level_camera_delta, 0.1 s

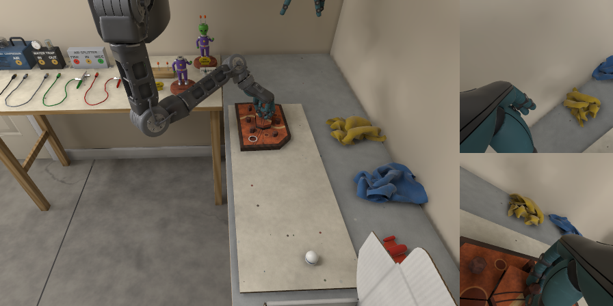R 135 698 909, 10 99 -10, 91 -13 -40, 9, tips 14 32 124, 24 57 125, 6 57 125, -10 43 56. L 233 350 1005, 0 100 0, -100 0 6, 96, tips 15 12 123, 21 -106 124, 4 -106 125, -13 -107 122. Base. Camera 762, 0 71 71, 100 0 0

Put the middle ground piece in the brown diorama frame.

R499503501498500499491t502513496i498491497m500496498r500500500 L500500500 B500500500
